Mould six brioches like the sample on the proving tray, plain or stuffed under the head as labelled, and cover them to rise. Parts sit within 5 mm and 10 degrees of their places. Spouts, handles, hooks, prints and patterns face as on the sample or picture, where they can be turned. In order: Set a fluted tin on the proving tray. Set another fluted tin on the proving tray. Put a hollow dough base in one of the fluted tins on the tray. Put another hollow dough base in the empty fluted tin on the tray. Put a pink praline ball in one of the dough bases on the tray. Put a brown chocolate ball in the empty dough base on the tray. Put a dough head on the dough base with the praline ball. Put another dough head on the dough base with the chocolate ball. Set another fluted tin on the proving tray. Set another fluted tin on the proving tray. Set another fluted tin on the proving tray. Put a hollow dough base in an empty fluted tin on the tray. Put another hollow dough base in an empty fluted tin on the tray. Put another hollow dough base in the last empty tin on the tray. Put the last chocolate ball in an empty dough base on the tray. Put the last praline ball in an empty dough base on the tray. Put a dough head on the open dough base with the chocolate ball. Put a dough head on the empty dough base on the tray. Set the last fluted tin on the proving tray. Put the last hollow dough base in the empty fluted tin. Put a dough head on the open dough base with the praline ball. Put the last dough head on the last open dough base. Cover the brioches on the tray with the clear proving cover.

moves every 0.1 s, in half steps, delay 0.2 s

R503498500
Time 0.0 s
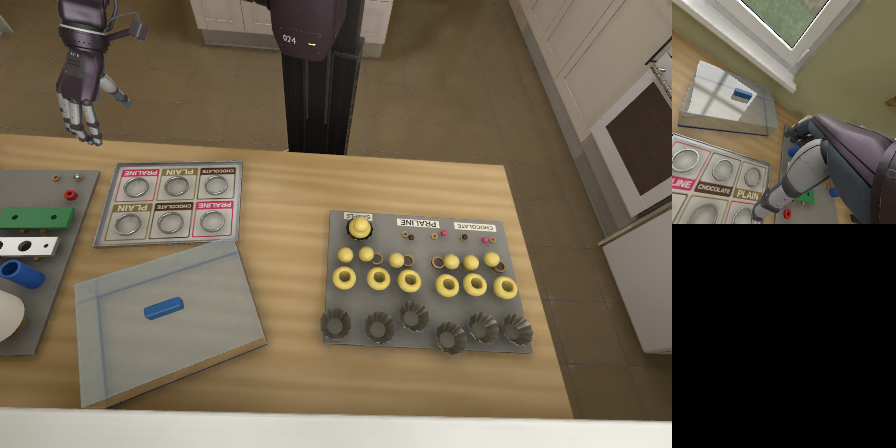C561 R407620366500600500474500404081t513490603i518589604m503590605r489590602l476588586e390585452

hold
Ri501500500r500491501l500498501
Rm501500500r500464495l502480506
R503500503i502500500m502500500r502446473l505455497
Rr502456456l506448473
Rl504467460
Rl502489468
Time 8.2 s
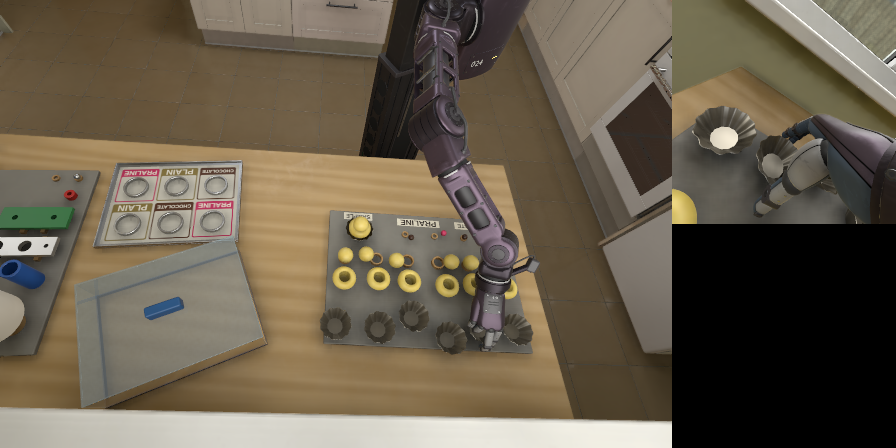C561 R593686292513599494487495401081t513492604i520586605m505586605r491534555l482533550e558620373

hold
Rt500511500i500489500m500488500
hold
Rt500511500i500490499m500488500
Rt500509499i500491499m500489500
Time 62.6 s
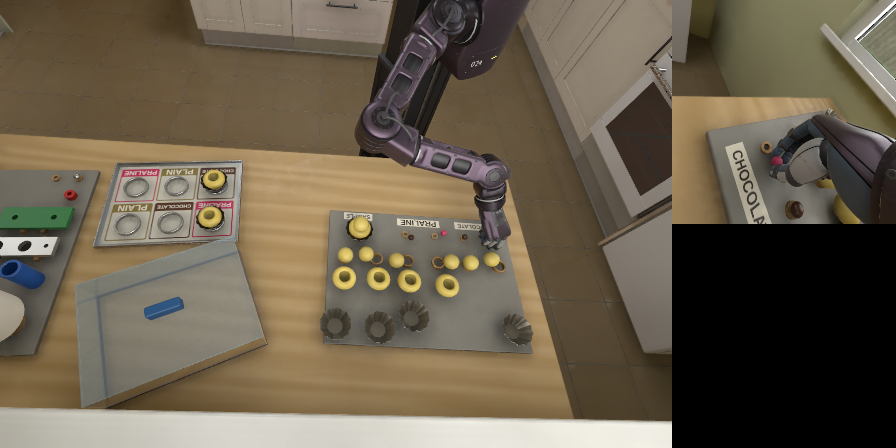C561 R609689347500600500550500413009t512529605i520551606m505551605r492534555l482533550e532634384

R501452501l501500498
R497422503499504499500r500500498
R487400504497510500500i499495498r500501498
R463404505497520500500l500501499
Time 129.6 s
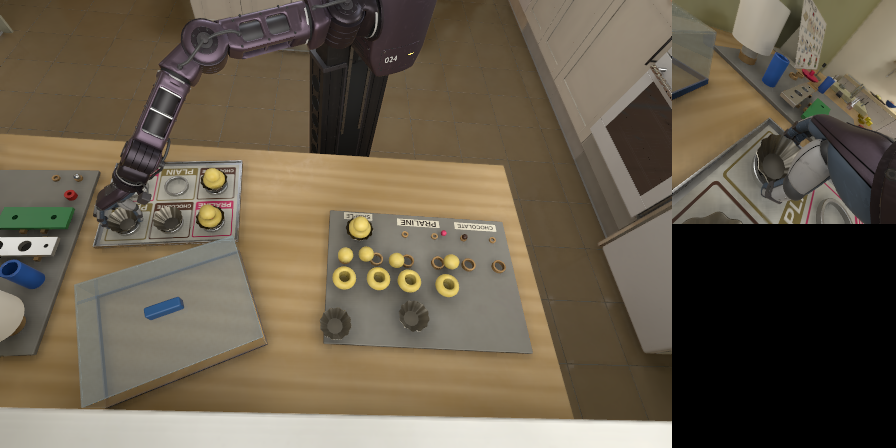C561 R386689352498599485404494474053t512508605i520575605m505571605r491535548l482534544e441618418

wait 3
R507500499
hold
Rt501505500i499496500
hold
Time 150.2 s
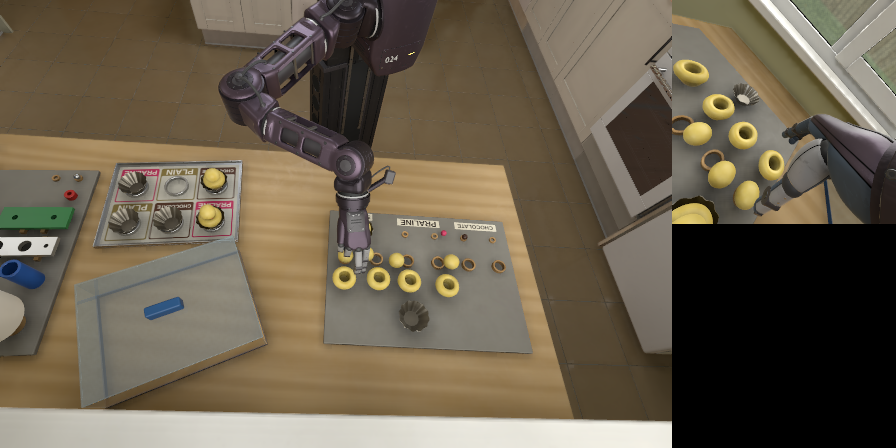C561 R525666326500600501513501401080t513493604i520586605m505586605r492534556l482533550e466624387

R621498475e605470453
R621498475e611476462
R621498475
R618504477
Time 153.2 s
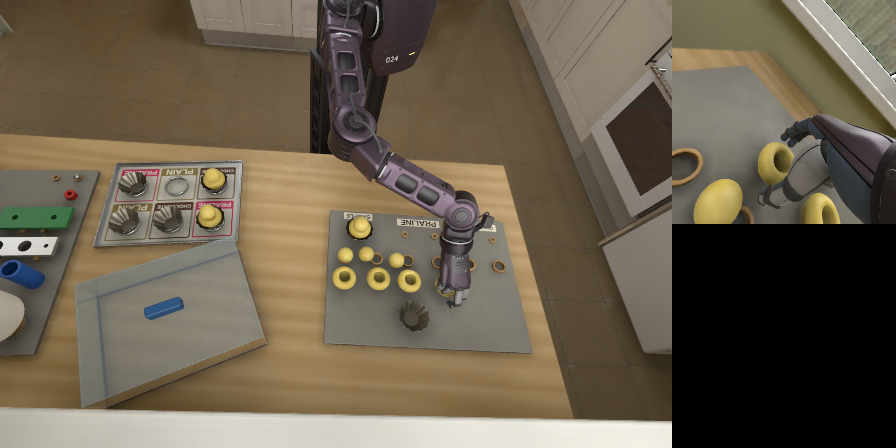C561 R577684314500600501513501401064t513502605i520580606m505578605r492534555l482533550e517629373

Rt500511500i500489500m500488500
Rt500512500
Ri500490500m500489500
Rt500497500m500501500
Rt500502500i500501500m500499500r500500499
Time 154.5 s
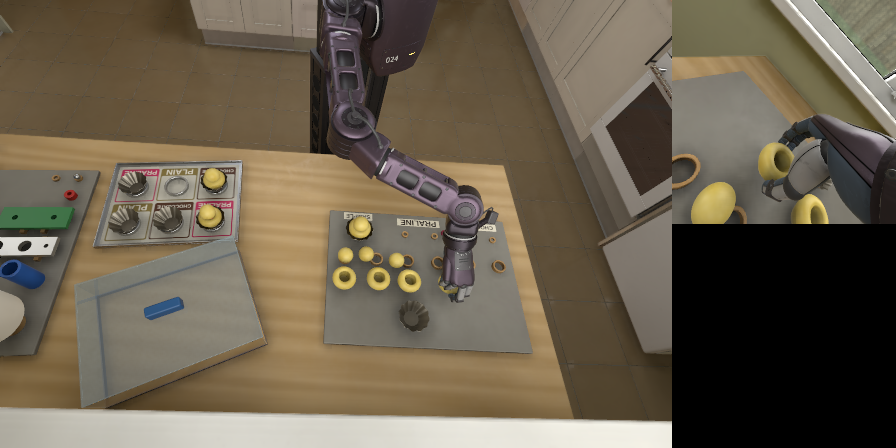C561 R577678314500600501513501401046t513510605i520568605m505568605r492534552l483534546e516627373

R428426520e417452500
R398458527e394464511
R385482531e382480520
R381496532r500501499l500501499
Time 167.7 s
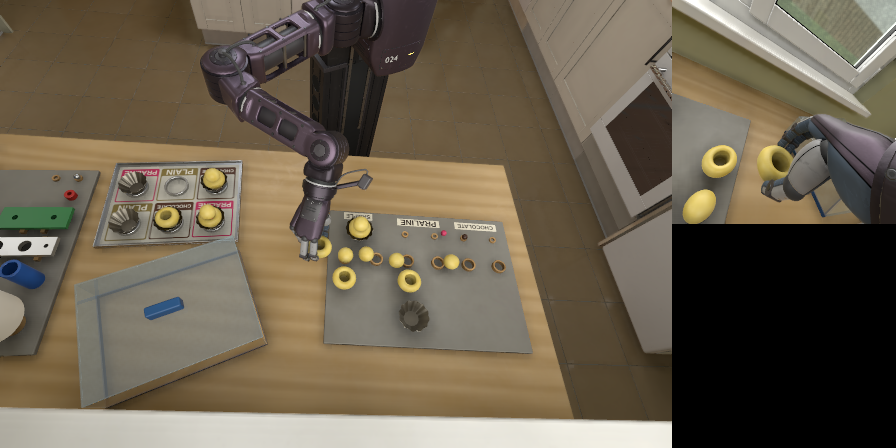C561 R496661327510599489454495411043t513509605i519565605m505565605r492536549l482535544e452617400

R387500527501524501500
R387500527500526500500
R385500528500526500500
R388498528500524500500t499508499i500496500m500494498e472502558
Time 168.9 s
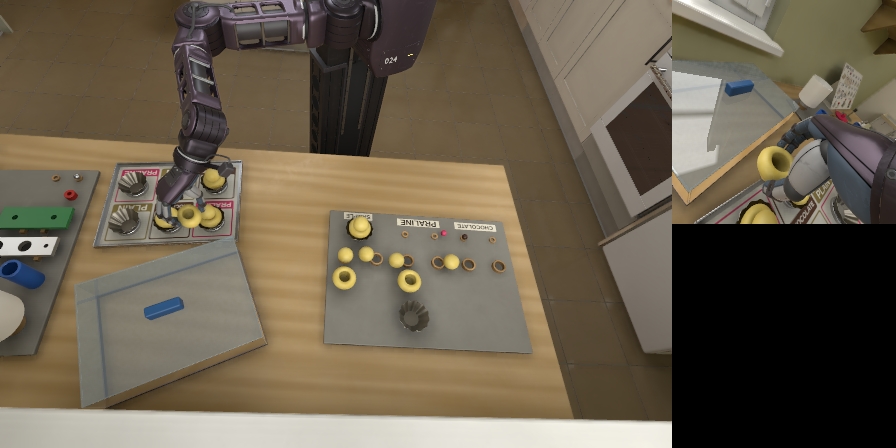C561 R427661342504599486417495444041t512510604i520564605m505564605r492536549l482535544e436615430

R389498527499524501500t500505500i500499500r500500501
R389500527500526503500t500504500m500497499l501499502
R389506527501526501500t500503500i499500500r500499502
R391518526501526501500t500504500r500499502
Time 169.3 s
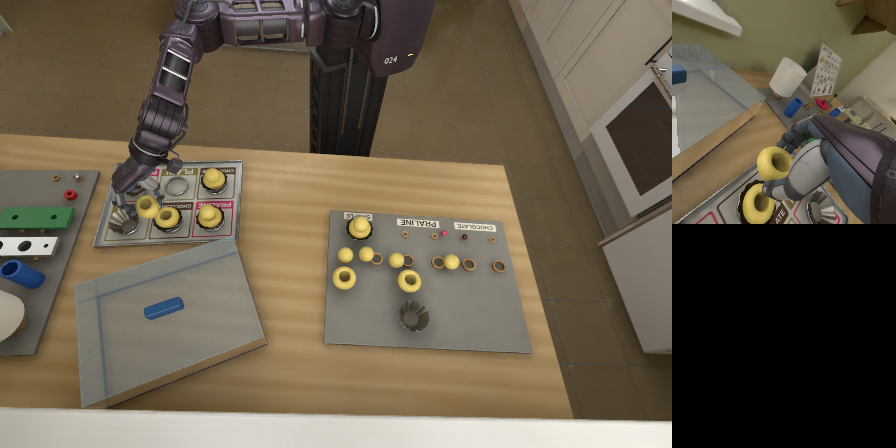C561 R404661348502599485409495459042t512509605i520564605m505564605r492536549l482534545e436614432

R413540520499522501500t501506500i500499500
R448566512499516501500t501508499i500498499m500496499
R477572505t501509499m500495499r500500499l500500499
R494560503501504501500t500508499i500497500r500501498
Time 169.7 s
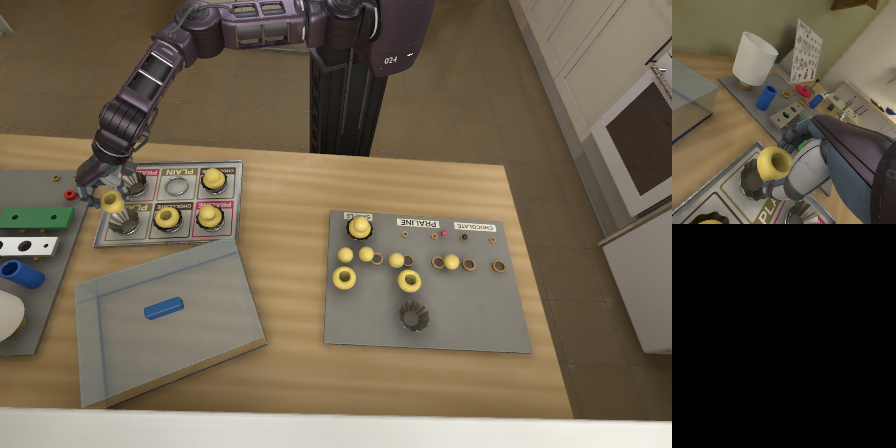C561 R386668352500599485404496473042t513510605i519564605m505564605r492535551l482534546e437615427

R501538501l500501499
Rt499506500
Rt499505500i500498500
Rt500504500m500496499r500499501l500500501
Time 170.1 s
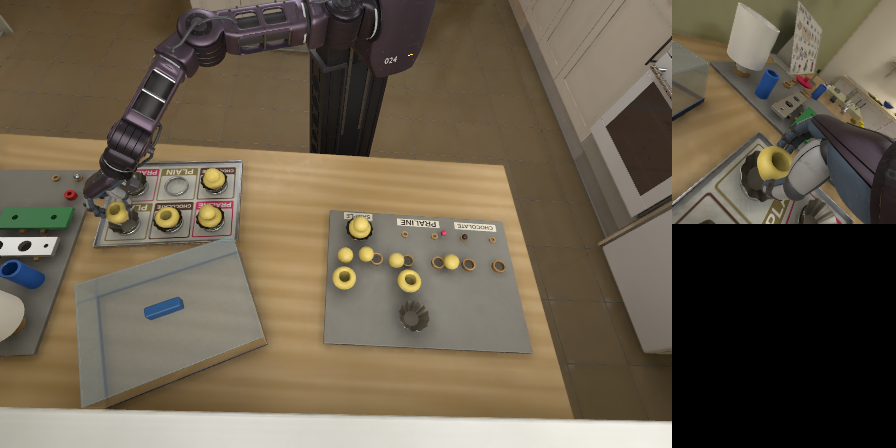C561 R385677352499599485403495475041t513510604i520564606m505564605r492535549l482534545e438616423

Rt500504500i500500499l500499501
Rt500503500m500497500r500499502l500499502
Rr500500502
R506498500t501507499i500498500m500496499
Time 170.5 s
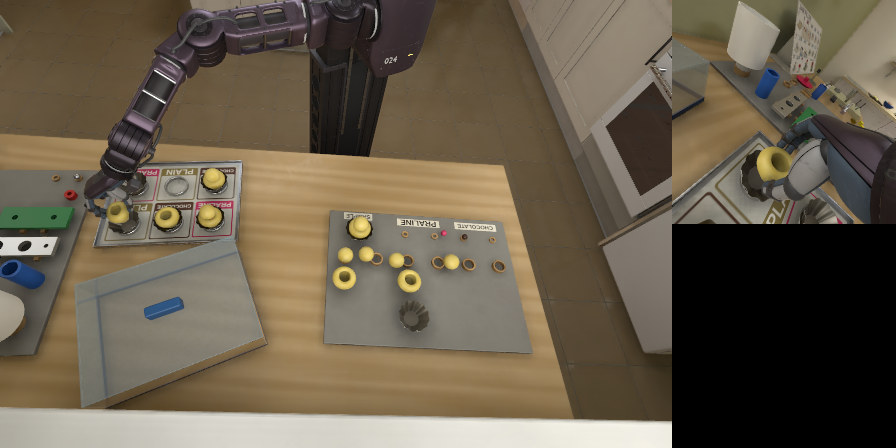C561 R385677352499599486403495475042t512509605i520564605m505564605r492534550l482534546e438616423

R507498499t501509499i500497500m500495498r500500499
Rl500501498
Rt500507500r500500498
Rt500505500i500498500m500496499
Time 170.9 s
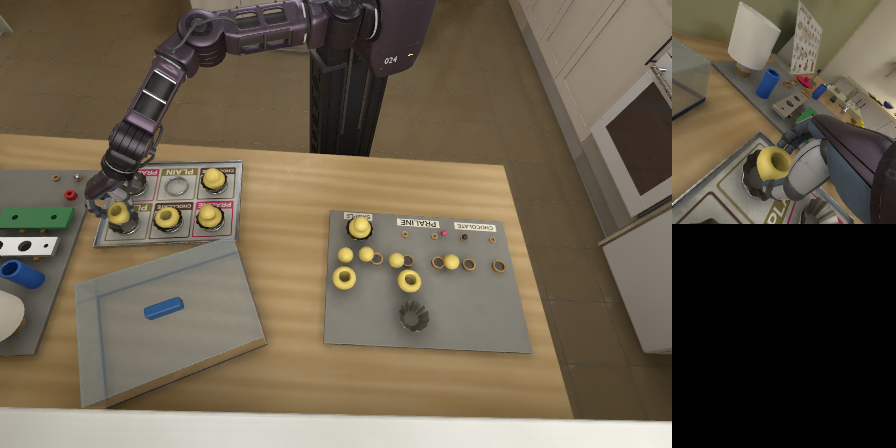C561 R386677352499599486403495475041t513510604i520563605m505564605r492534551l482534546e438616423

Ri500499500l501500500
R503502500t500504499m500497499r500500501l501499501
R500514500t500504500
R497526500
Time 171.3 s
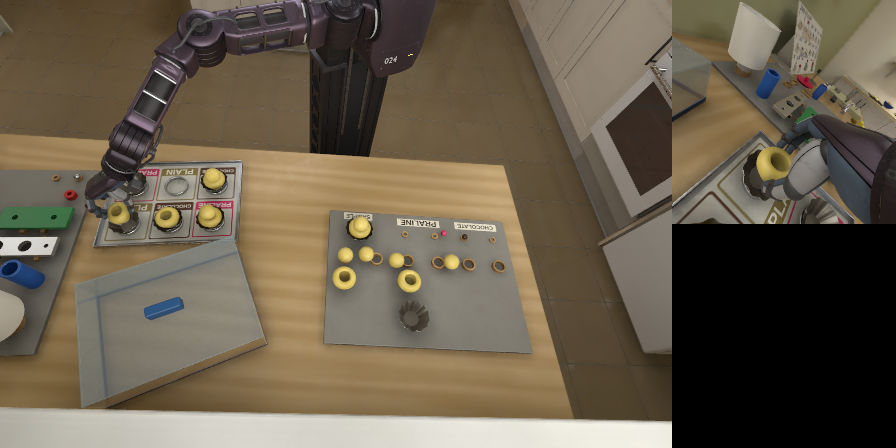C561 R386677352499599486403495474041t513510605i520563605m505564605r492535550l482534545e438617423

R499528499l500500501
R500522500t500506500
R504512501t500508499i499498500m500496499
Rt500509499m500495499r499500499l500500499
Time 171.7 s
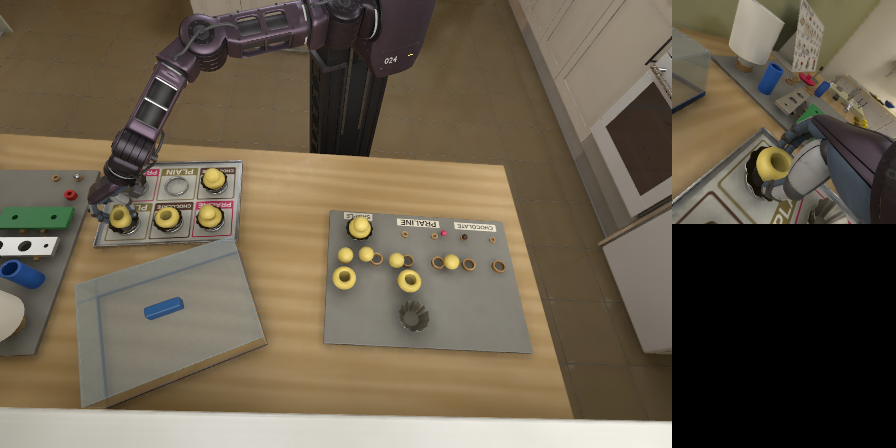C561 R385683351499599485403495474042t513509605i520563605m505564605r492535551l482534546e440618420

hold
Rt500507500r500501498
Rt499505500m500496499r500501499
Rt500503500i500499500m500498500
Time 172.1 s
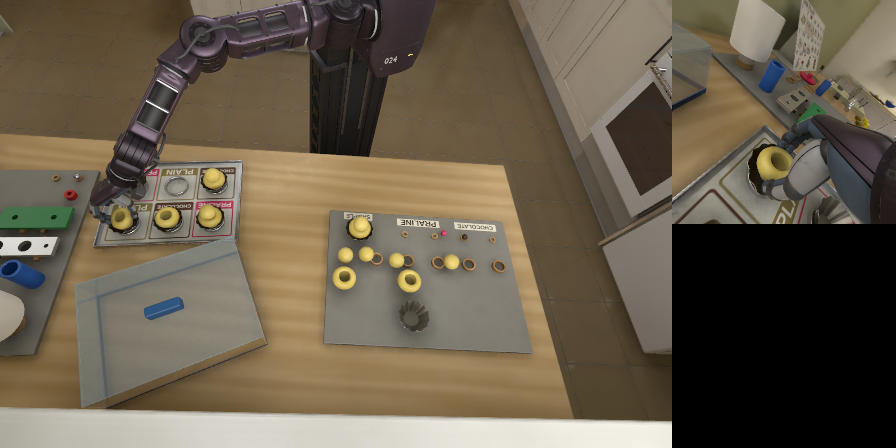C561 R385683351499599486403495474041t513510604i519564605m505564605r491535550l482534546e440618420

R503500500t500501500i500501500m500501500r500499501
Rt500498500i500503500m500502500
Rt500496500i500505500m500504500
R504498501t500489500i500511500m500511500r500500502l500500501
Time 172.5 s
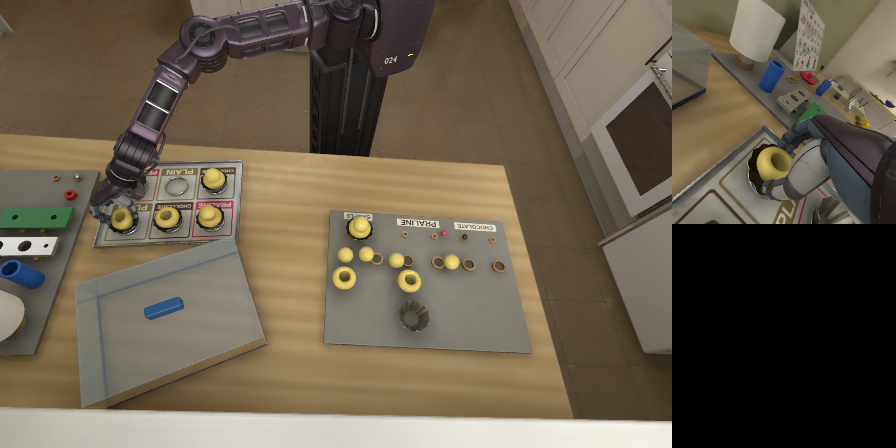C561 R385684351499599486403495475043t513509605i519565605m505565605r492534550l482534545e440618420

Rt500486499i500513500m500513500
R504496501t500487499r500499502l500500501
R504492501t500497500r500499503l500500501
R503476500t500502500l500500501
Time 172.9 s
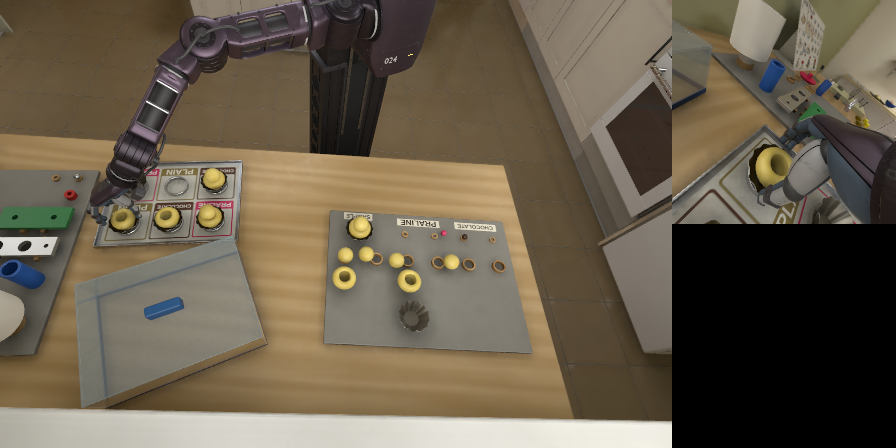C561 R385683351499599486403495475069t513497604i520578605m505578606r492534552l482534546e440618420

R501454501t500504500l500500501
R516432499500494500500t500503500r500500501l500500501
R535418493501482501500r500501501l501499503
R564428485501470504500
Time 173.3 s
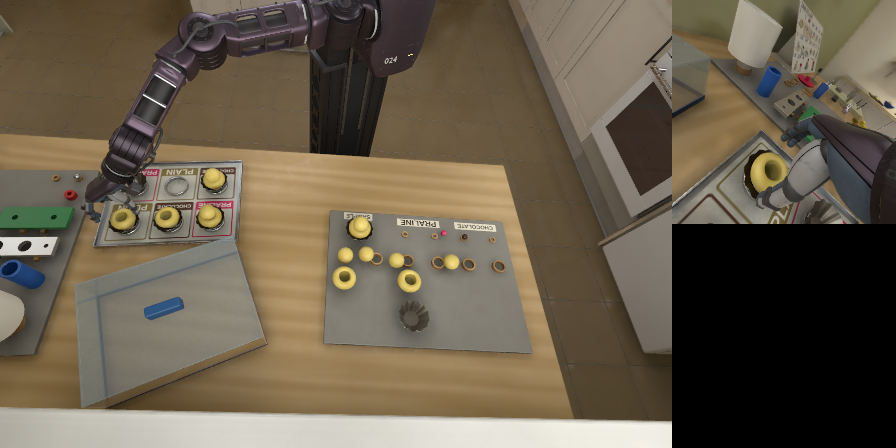C561 R386676351499599486404495473068t513499604i520579605m505579605r492533554l482534548e438616423

R589454477503462503500l500500501e491490537
R606480472503460503500e494498523
R611494470503460503500l500500501e497500514
R614500470503460503500l501500501e499502504
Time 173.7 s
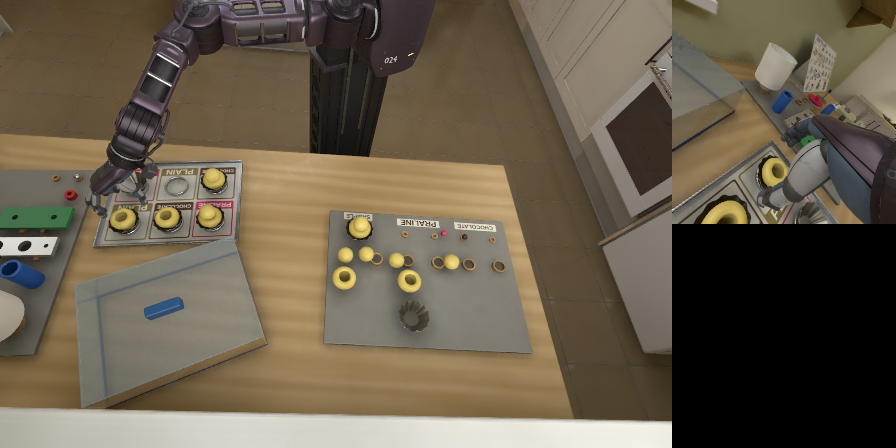C561 R401666347500599487412494452067t513499604i520579605m505579605r492534555l482533549e436613431

R615500472503460500500
R615500472503460500500
R614500470504460501500
R615500469503458503500
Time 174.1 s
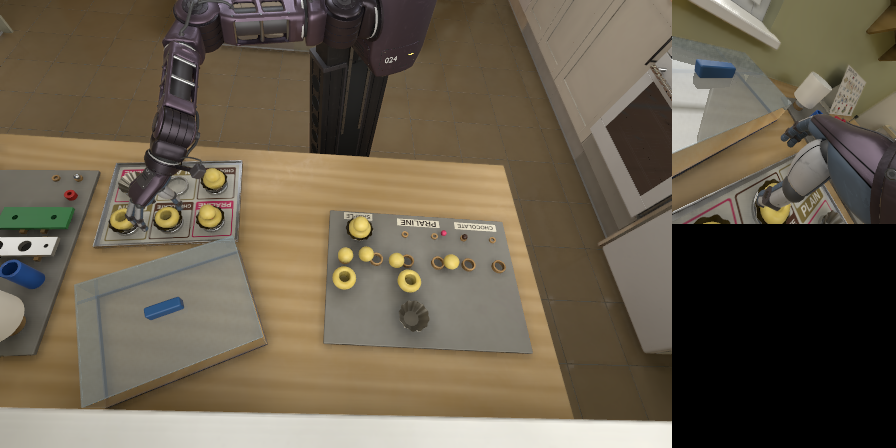C561 R423666342502599489428493430067t513499604i520579605m505579605r492534555l483533550e436613431

R614498470503458503500
R612498472504460501500
R612500472504460501500
R614500470501460501500
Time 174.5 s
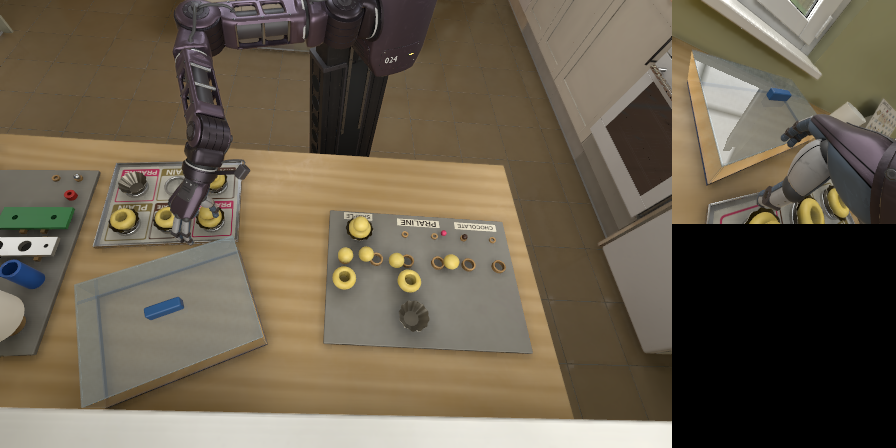C561 R442666337502600491448494415067t513499604i520579605m505579605r492534555l483533550e437613427

R614500470501460501500
R612498472503460503500
R612500472504460501500
R614500470503460503500
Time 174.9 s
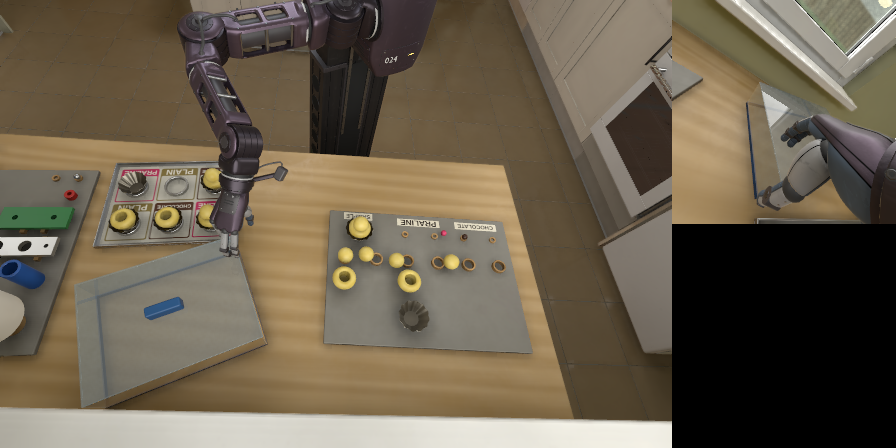C561 R464666331502600494473495404067t513499604i520579605m505579605r492534555l483533550e440615419

R612500472503460503500
R612498472503460503500
R612498472503460500500
R612500472501460501500
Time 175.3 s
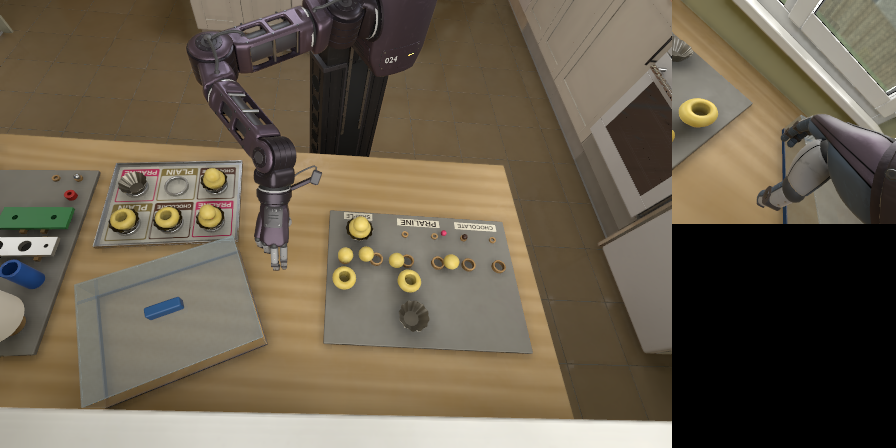C561 R486666325501600497500497400067t513499604i520579605m505579605r492534555l483533550e446618408

R612502472501460501500
R604512474503464503500e557508441
R587532480501470501500
R557542487501482501500
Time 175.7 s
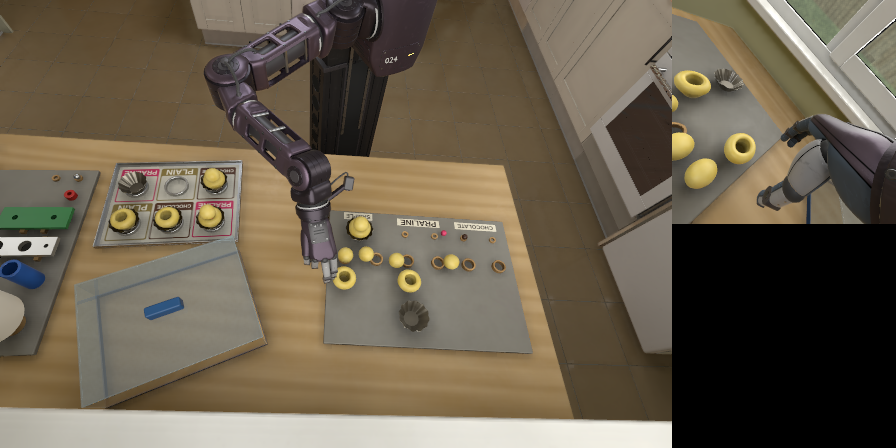C561 R510667319500600500530500405067t513499604i520579605m505579605r492534555l483533550e459621393

R527546496500492500500
R507534502
R500518503
hold
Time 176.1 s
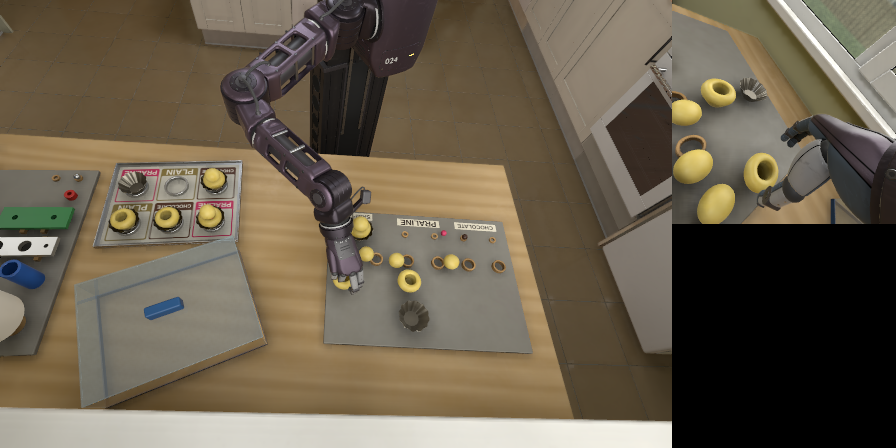C561 R518675317500600500538500408067t513499604i520579605m505579605r492534555l483533550e464624389

hold
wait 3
R499496504
hold
hold
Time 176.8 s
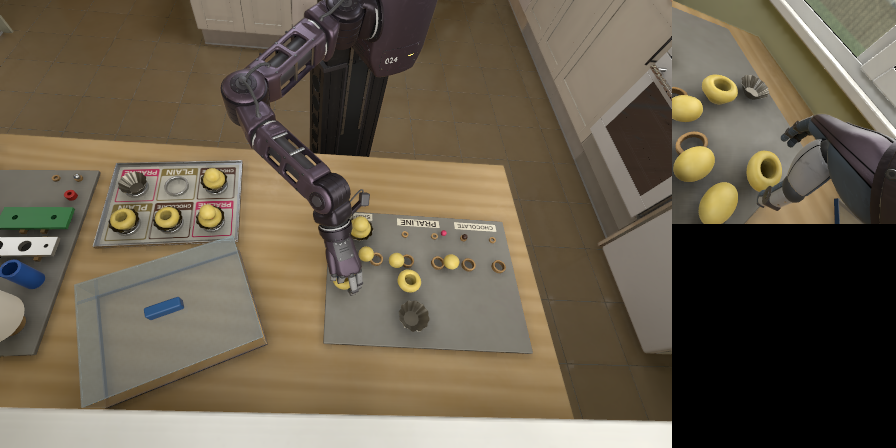C561 R517676317500600500538500407067t513499604i520579605m505579605r492534555l483533550e464624389

hold
R501518501
R501536501
R501542501
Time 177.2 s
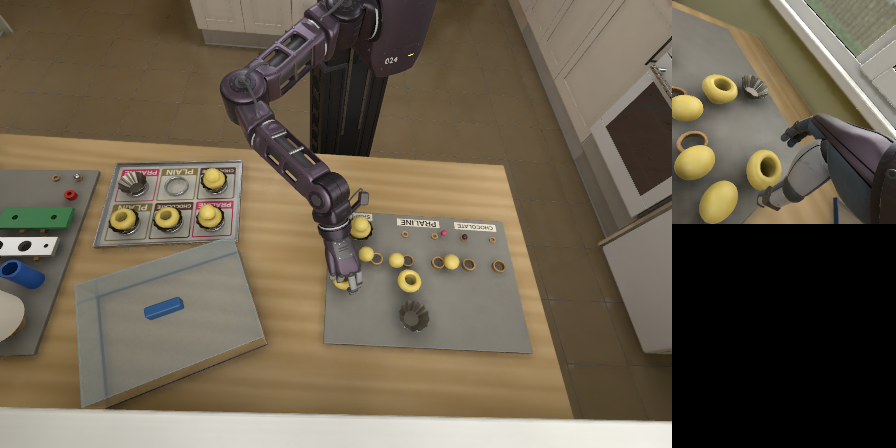C561 R517677317500600500538500407067t513499604i520579605m505579605r492534555l483533550e464624389

R501536501
R501522501
hold
hold
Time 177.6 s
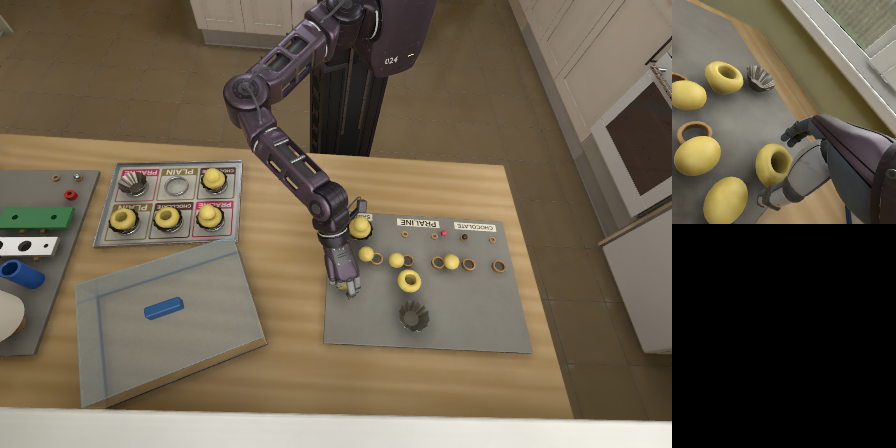C561 R517684317500600500538500407067t513499604i520579605m505579605r492534555l483533550e465627389

hold
Rt500513500i500488500m500488500
hold
Rt500512500i500489500m500489500
Rt500502500i500501500m500500499l500500499
